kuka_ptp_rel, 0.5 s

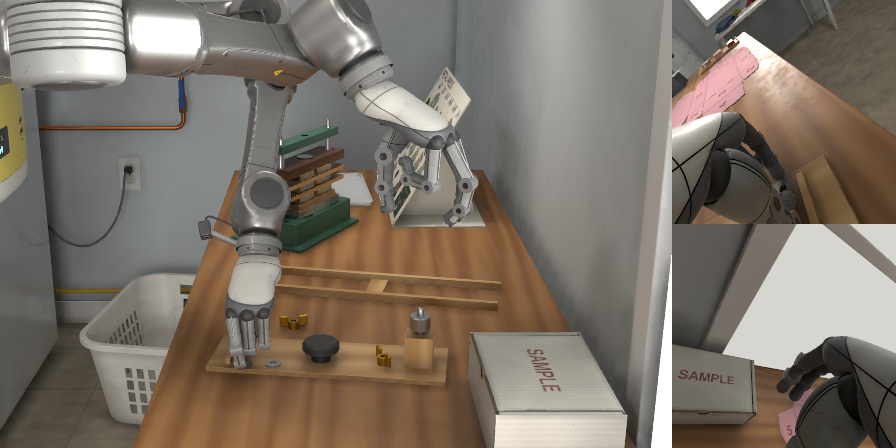R joints 91 69 -86 111 63 -81 97, 703 -298 301, 0 0 -100, 86 -51 0, 66, tips 12 10 134, 26 92 136, 7 92 135, -11 44 71. L joints 91 25 -125 104 13 -5 71, 473 -101 12, 0 0 -100, 5 100 0, 2, tips 18 -43 122, 18 -76 124, 7 -47 75, -11 -45 67. Torso joints 732. Base. Camera 602 -1417 639, 0 95 -31, 100 0 0

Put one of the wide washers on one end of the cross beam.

L: PTP_REL {A1 0.16, A2 0.08, A3 -0.01, A4 0.15, A5 0.04, A6 0.00, A7 0.04}
L: GRIP(0.0)
L: SET_thumb({thumb_x 0.9, thumb_y -5.1, thumb_z -1.1})
L: SET_index({index_x 0.7, index_y 4.6, index_z -1.8})
L: SET_middle({middle_x 0.0, middle_y 0.0, middle_z -2.1})
L: SET_ring({ring_x 0.0, ring_y 0.0, ring_z -2.1})
